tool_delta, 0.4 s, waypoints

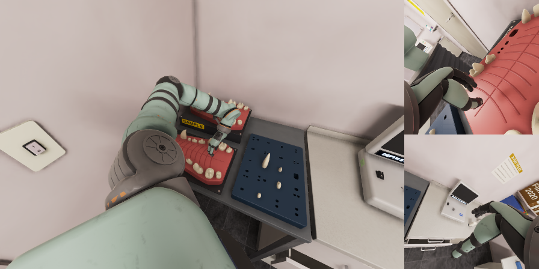R 462 -16 -2, 0 100 0, 85 0 52, 81, tips 13 -10 103, 18 89 104, 3 90 105. L 57 542 447, 0 100 1, 59 0 81, 24, tips 13 -21 104, 20 -58 105, 5 -58 105. Base. Head 58 44. Camera 608, 0 69 72, 100 0 0

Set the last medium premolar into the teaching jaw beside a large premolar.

R500500500 L417512502500499447501t500501500i500500500m500500500 B500500500
